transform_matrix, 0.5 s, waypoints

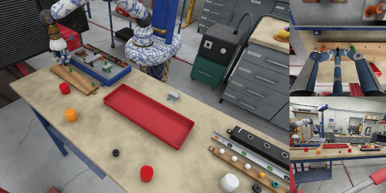R 594 -190 28, 0 0 -100, 50 86 0, 7, tips 0 -12 146, 10 5 146, -10 5 146. Base. Camera 999 683 611, -58 -39 -71, -60 80 5
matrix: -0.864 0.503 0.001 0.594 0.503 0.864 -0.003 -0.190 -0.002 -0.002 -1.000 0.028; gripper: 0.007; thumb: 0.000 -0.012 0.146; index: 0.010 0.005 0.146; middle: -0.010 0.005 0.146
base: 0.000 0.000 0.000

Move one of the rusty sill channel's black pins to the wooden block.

matrix: -0.864 0.503 0.004 0.595 0.503 0.864 -0.004 -0.189 -0.005 -0.001 -1.000 0.021; gripper: 0.000; thumb: 0.000 0.003 0.138; index: -0.006 -0.006 0.135; middle: 0.007 -0.005 0.135
